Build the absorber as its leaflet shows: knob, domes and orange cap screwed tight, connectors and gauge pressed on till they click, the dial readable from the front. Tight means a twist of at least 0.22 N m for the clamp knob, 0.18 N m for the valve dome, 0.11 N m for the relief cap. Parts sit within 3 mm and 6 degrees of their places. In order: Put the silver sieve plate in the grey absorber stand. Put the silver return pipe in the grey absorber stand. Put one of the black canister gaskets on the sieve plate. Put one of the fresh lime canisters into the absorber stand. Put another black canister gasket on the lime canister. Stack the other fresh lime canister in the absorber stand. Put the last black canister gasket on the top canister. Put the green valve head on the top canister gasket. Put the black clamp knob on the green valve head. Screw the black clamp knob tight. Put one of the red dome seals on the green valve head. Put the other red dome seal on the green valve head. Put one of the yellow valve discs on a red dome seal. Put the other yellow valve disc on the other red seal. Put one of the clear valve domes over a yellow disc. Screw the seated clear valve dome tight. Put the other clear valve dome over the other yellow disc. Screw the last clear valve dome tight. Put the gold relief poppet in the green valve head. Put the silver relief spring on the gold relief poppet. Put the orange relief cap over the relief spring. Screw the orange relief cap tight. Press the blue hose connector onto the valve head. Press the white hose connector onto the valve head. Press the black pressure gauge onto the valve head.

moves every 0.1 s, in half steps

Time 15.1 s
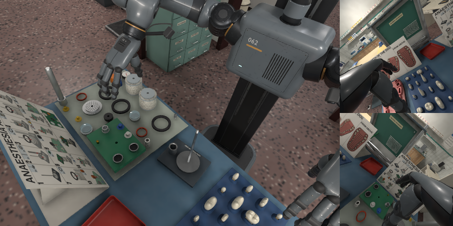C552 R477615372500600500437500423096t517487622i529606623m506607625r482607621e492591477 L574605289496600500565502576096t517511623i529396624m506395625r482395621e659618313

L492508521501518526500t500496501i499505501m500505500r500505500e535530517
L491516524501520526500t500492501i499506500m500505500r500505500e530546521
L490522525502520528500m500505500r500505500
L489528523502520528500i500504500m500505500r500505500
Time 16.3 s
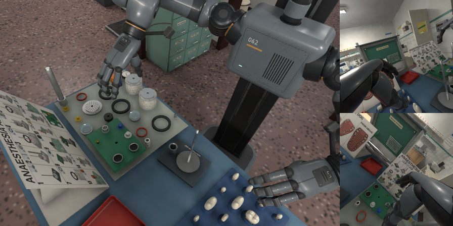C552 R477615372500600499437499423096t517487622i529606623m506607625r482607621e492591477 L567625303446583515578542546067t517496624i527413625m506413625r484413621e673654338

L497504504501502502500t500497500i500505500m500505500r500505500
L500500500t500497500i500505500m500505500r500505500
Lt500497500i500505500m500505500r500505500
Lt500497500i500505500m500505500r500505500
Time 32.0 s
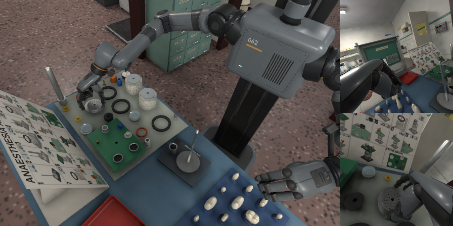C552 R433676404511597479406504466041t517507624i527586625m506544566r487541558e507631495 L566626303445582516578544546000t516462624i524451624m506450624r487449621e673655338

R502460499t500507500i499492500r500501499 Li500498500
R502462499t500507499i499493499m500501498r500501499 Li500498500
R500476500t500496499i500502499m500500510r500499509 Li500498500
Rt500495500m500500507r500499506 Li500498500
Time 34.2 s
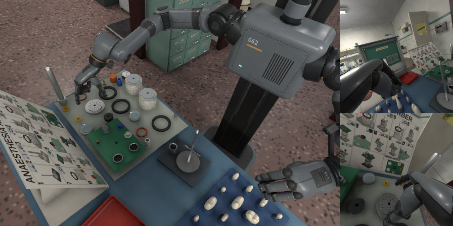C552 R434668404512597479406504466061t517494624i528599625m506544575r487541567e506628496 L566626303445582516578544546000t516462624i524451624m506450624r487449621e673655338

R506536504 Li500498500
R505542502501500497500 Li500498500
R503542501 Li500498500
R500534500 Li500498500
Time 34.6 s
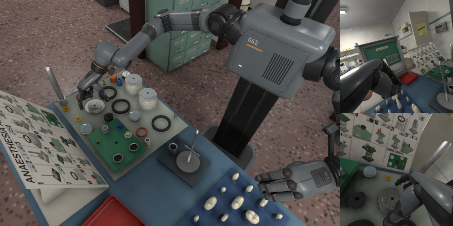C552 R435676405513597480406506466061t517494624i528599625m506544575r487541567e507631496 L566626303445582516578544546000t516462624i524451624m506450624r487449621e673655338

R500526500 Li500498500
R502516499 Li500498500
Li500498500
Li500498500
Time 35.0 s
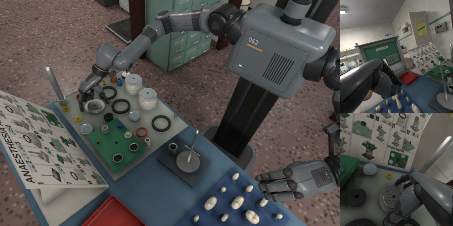C552 R435678405513597479406505466062t517494624i528600625m506544575r487541567e508633496 L566625303445582516577544546000t516462624i524451624m506450624r487449621e673655338

Li500498500
Ri500499501 Li500498500
Li500498500
Li500498500
Ri500499500 Li500498500
R500502500 Li500498500
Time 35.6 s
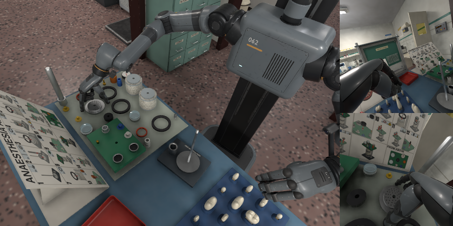C552 R435679405512597479406505466061t517494624i528599625m506544575r487541567e508633496 L566626303445582516577544546000t516462624i524451624m506450624r487449621e673655338

Rt500504500i500497500 Li500498500
Rt500510500i499491500 Li500498500
Rt500511500i499488500 Li500498500
R501502502t500509500i499488500 Li500498500
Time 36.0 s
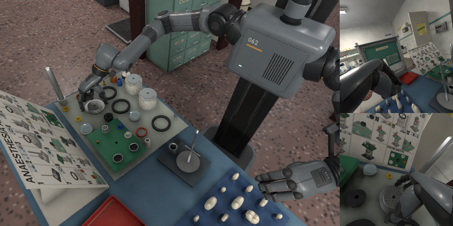C552 R435678404512597479406505466051t517502624i528594625m506544575r487541567e508632496 L566626303445582516578544546000t516462624i524451624m506450624r487449621e673655338

Rt500501500i500497500m500500499r500500499 Li500498500
Rt501505501i500495501m500500497r500500497 Li500498500
Rt500508501i499492501 Li500498500
Rm500500497r500500497 Li500498500
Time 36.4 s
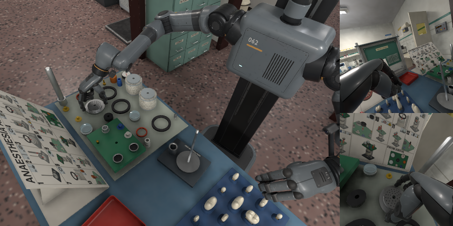C552 R435678405513597479406505466050t517502624i528592625m506544573r487541565e508632496 L566626303445582516577544546000t516462624i524451624m506450624r487449621e673655338

Rt500509500i499490501m500500497r500500497 Li500498500
Rm500500497r500500497 Li500498500
Rm500500497r500500497 Li500498500
Rt501508500m500500497r500500497 Li500498500
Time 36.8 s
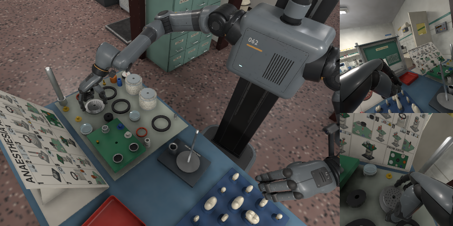C552 R435678405513597479406505466048t516503624i528592625m506544570r487541562e508632496 L566626303445582516577544546000t516462624i524451624m506450624r487449621e673655338

Li500498500
R500502500m500500497r500501497 Li500498500
R500496500 Li500498500
R501484502m500500497 Li500498500
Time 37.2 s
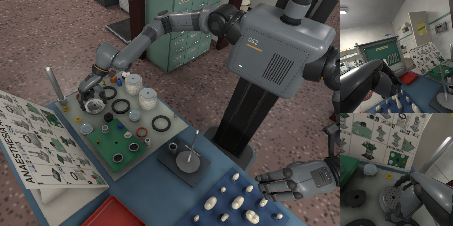C552 R435678405513597479406506466047t517504624i528591626m506544566r487541558e507632496 L566626303445582516578544546000t516462624i524451624m506450624r487449621e673655338

R500466500t501508500m500501498r500501499 Li500498500
R500458500t500505500i500495499 Li500498500
R500462500t500505500i500496499 Li500498500
R500474500t499496500i500503499m500499509r500498508 Li500498500
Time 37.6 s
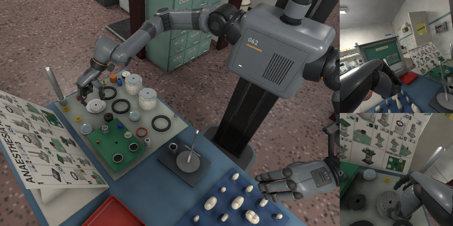C552 R435670405513597479406506466034t517512624i527581625m506545564r486542557e506629496 L566626303445582516578544546000t516462624i524451624m506450624r487449621e673655338

Rm500499508r500499507 Li500498500
Li500498500
Ri500502500m500500505r500500504 Li500498500
R500498500t500495500i500505500 Li500498500
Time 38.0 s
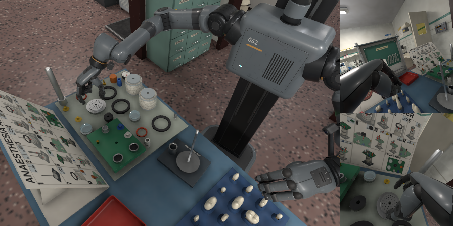C552 R435669405513597479406506466040t517508624i527585625m506544572r487541564e506629496 L566626303445582516578544546000t516462624i524451624m506450624r487449621e673655338

R500492500t500490500i501510500 Li500498500
R500488500t500487500i501513500 Li500498500
R500488500 Li500498500
R500490500 Li500498500
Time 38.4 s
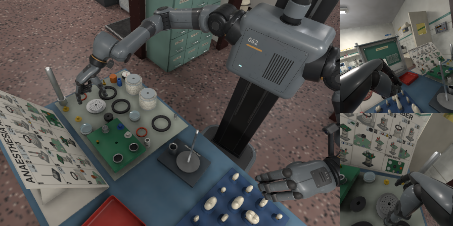C552 R435667405513597479406506466057t516496624i528596625m506543575r487541566e506628496 L566626303445582516578544546000t516462624i524451624m506450624r487449621e673655338

Li500498500
Li500498500
Li500498500
Li500498500
Li500498500
Li500498500
Li500498500
Li500498500
R503504501 Li500498500
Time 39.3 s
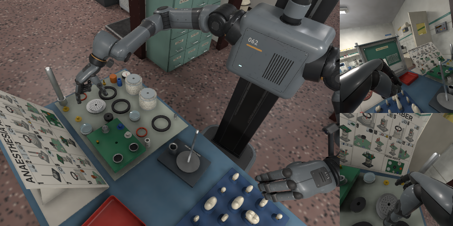C552 R435666405513597479406506466061t516494624i528599625m506543575r487541566e506628496 L566626303445582516578544546000t516462624i524451624m506450624r487449621e673655338

R505510502499500503500 Li500498500
R505522502498502505500 Li500498500
R505534502498502505500 Li500498500
R505542502497500504500 Li500498500
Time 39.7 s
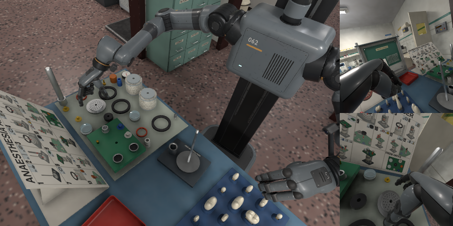C552 R436672405510597478406503467061t516494624i528599625m506543575r487541566e508630497 L566626303445582516578544546000t516462624i524451624m506450624r487449621e673655338

R501542502 Li500498500
R501534502 Li500498500
R500524500 Li500498500
R500514500 Li500498500
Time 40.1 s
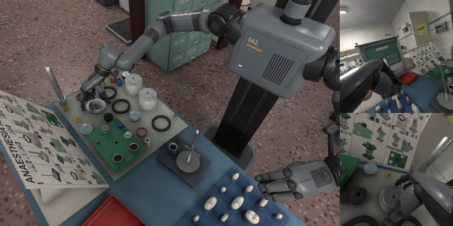C552 R436679405510597478406502467061t516494624i528599625m506543575r487541566e510634497 L566626303445582516578544546000t516462624i524451624m506450624r487449621e673655338

R500506500 Li500498500
Li500498500
Li500498500
Rt501500500 Li500498500
Li500498500
Li500498500
Li500498500
Li500498500
R500502500t500505500i499495500 Li500498500
Rt500511500i499489500 Li500498500
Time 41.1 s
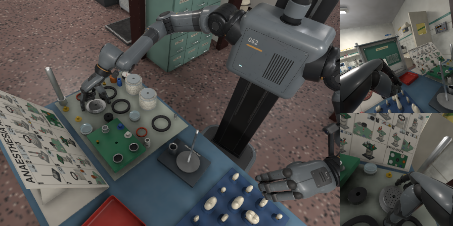C552 R436679405510597477406502467060t517494624i528597625m506543575r487541566e510634497 L566626303445582516578544546000t516462624i524451624m506450624r487449621e673655338

Rt500512500i499488500 Li500498500
Rt500509500i500498500 Li500498500
R500504500t500505501i500496501m500500499 Li500498500
Rt500508501i499492501m500500497r500500497 Li500498500
Rt500509501i499489500 Li500498500
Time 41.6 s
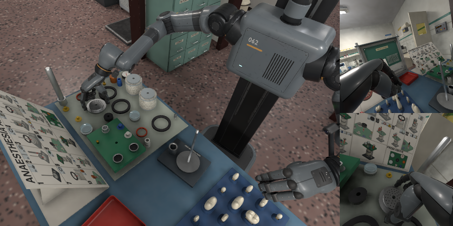C552 R436678405510597478406502467051t517500624i528591625m506543574r487541566e510634497 L566626303445582516577544546000t516462624i524451624m506450624r487449621e673655338

Rm500500497r500500497 Li500498500
Rt500510501m500500497r500500497 Li500498500
Rm500500497r500500497 Li500498500
Rm500500497 Li500498500
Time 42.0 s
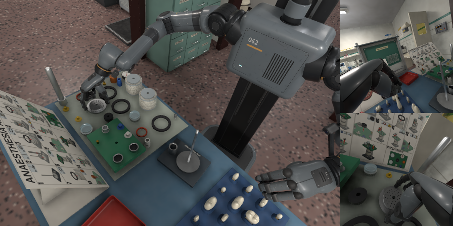C552 R436678405510597478406502467050t517500624i527589625m506544570r487541561e510634497 L566626303445582516577544546000t516462624i524451624m506450624r487449621e673655338

R500502500m500500497r500500497 Li500498500
R500494500 Li500498500
R500482500m500500497r500501497 Li500498500
R500464500 Li500498500
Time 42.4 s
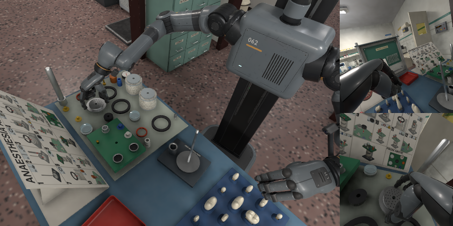C552 R436676405510597478406502467050t516500624i527589625m506544567r487541558e509633497 L566626303445582516578544546000t516462624i524451624m506450624r487449621e673655338

R500458500t502510501m500500497r500501498 Li500498500
R500462500 Li500498500
R500474500 Li500498500
R500488500m500501499r500501499 Li500498500
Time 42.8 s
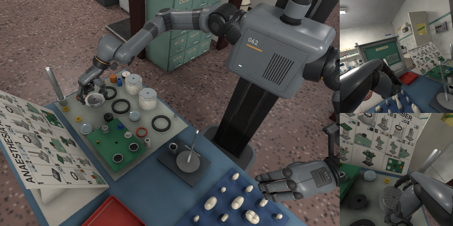C552 R436669405510597478406502467050t517501624i527589625m506544564r487542557e508630498 L566626303445582516578544546000t516462624i524451624m506450624r487449621e673655338

Li500498500
Li500498500
Li500498500
Li500498500
Li500498500
R505496497500498500500 Li500498500
R514492491500494500500 Li500498500
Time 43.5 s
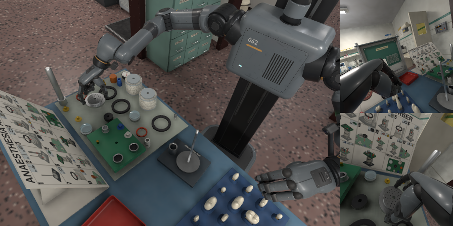C552 R437669405510597478406502466050t517501624i527589625m506545564r486543556e508630498 L566626303445582516578544546000t516462624i524451624m506450624r487449621e673655338

R526484481500488500500 Li500498500
R543472469500478500500e495482503 Li500498500
R557464457500472500500e491478500 Li500498500
R567458451500466500500 Li500498500
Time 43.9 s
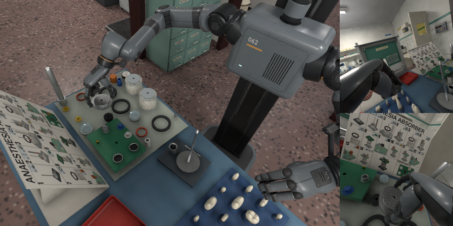C552 R447663397513597480413502450050t517501624i527589625m506545564r486543556e507627498 L566626303445582516578544546000t516462624i524451624m506450624r487449621e673655338

R573456448500464500500 Li500498500
R572456446500464500500 Li500498500
R572456446500464500500 Li500498500
R573456448500464500500 Li500498500
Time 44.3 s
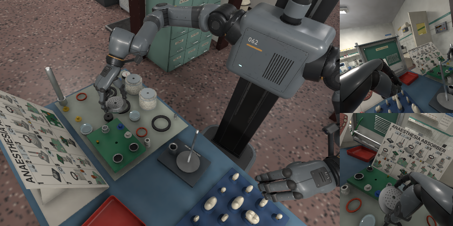C552 R461654387517597484428501431050t517501624i527589625m506545564r486543556e504624495 L566626303445582516578544546000t516462624i524451624m506450624r487449621e673655338

R573454448499464498500 Li500498500
R572456446499464498500 Li500498500
R572456446500464500500 Li500498500
R572456446500464500500 Li500498500
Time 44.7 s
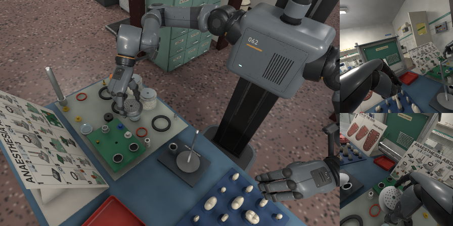C552 R479644374521597490452502412050t517501624i527589625m506545564r486543556e498621488 L566626303445582516578544546000t516462624i524451624m506450624r487449621e673655338

R574454445499464498500 Li500498500
R572456446499464498500 Li500498500
R570456447500464500500 Li500498500
R572454446500464500500 Li500498500
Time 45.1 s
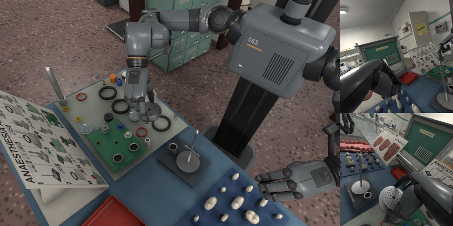C552 R495634363523597497478502402050t517501624i527589625m506545564r486543556e492620475 L566626303445582516578544546000t516462624i524451624m506450624r487449621e673655338

R574454445499464498500 Li500498500
R573456448499464498500 Li500498500
R573456448498464501500 Li500498500
R572456446498466501500 Li500498500
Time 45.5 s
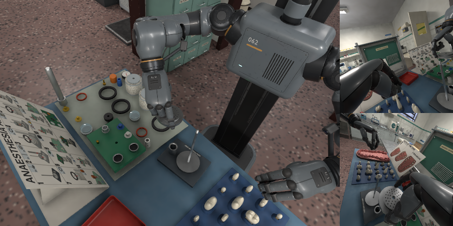C552 R509626353523597503502502400050t517501624i527589625m506545564r486543556e489619456 L566626303445582516578544546000t516462624i524451624m506450624r487449621e673655338

R574456445499464498500 Li500498500
R575456447499464498500 Li500498500
R568464452500468500500 Li500498500
R553484462500474500500 Li500498500
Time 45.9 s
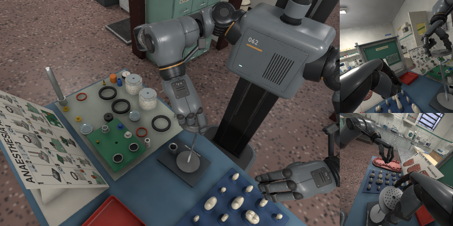C552 R525617341522597509528503404050t517501624i527589625m506545564r486543556e490616436 L566626303445582516578544546000t516462624i524451624m506450624r487449621e673655338

R535504475497484499500 Li500498500
R515518491497494499500t503509501 Li500498500
R504520500 Li500498500
Li500498500
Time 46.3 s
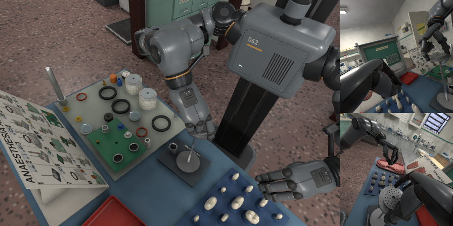C552 R529619338521597510535502407050t518500624i527589625m506545564r486543556e491617431 L566626303445582516578544546000t516462624i524451624m506450624r487449621e673655338

R498502501 Li500498500
R500500500500500500500t500510500 Li500498500
R500500500 Li500498500
Li500498500
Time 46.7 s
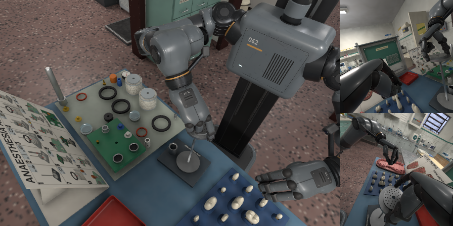C552 R529620338521597510535502406050t517501624i527589625m506545564r486543556e491617432 L566626303445582516578544546000t516462624i524451624m506450624r487449621e673655338

Li500498500
Li500498500
Li500498500
R498502501 Li500498500
R497508504502500499500 Li500498500
R498514505 Li500498500
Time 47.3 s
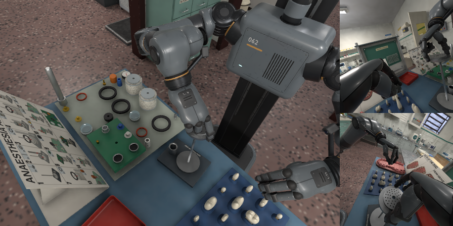C552 R529620338521597510535502406050t517501623i527590625m506545564r486543556e491618432 L566626303445582516578544546000t516462624i524451624m506450624r487449621e673655338

R498518505503500501500 Li500498500
R499518503 Li500498500
R501514502 Li500498500
R501510502 Li500498500
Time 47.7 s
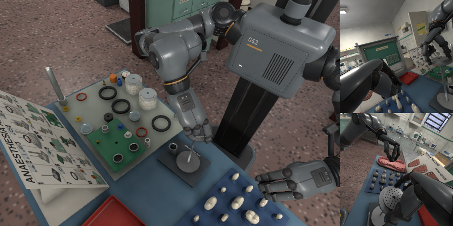C552 R529624339521597511535503406050t517501623i527590625m506545564r486543556e491619433 L566626303445582516578544546000t516462624i524451624m506450624r487449621e673655338

Li500498500
Li500498500
Li500498500
Li500498500
R500504500 Li500498500
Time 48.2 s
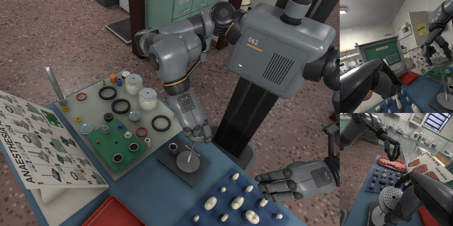C552 R529625339521597511535503407050t517501623i527590625m506545564r486543556e491620434 L566626303445582516578544546000t516462624i524451624m506450624r487449621e673655338

R500518500 Li500498500
R500538500 Li500498500
R500560500 Li500498500
R500578500 Li500498500
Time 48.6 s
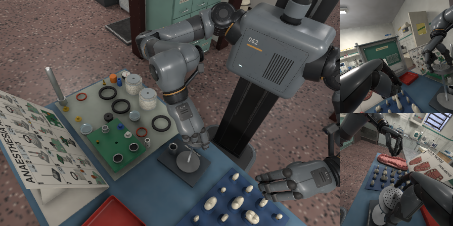C552 R529633339521597511535503407050t517501623i527590625m506545564r486543556e491623436 L566626303445582516578544546000t516462624i524451624m506450624r487449621e673655338

R500586500 Li500498500
R500588500 Li500498500
R501590502 Li500498500
R501588502 Li500498500
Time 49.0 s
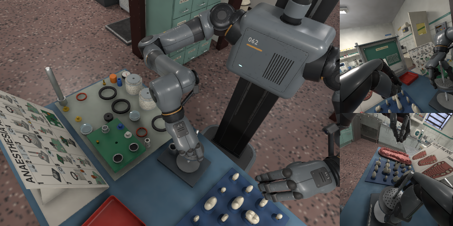C552 R529655339521597512535504407050t517501623i527590625m506545564r486543556e494632440 L566626303445582516578544546000t516462624i524451624m506450624r487449621e673655338

R500586500 Li500498500
R500574500t500505501i499495501 Li500498500
R501558502t500501500i500499500 Li500498500
R503540501t500499500i500501500 Li500498500
